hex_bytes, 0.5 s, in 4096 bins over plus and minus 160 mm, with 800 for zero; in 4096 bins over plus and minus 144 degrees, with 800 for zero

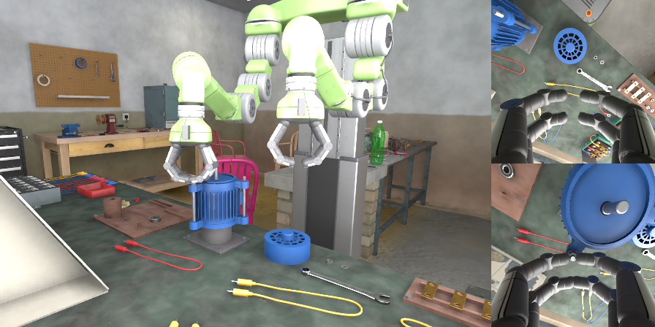R -125 182 718, -1 100 -8, 100 0 -10, 6, tips 19 -11 131, 18 12 131, -18 6 129, -18 -5 129. L 108 126 636, -1 100 -8, 100 0 -10, 16, tips 18 16 130, 18 -16 131, -18 -15 130, -18 15 131. Base. Camera 356, 0 18 98, 100 -1 0

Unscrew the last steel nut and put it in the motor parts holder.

8798CD7ED7B77FA4A2FFF7F48127F78007E67F38007F17F280080F7F28008057FF800800800E03800800800800800800800800800800800800800800800
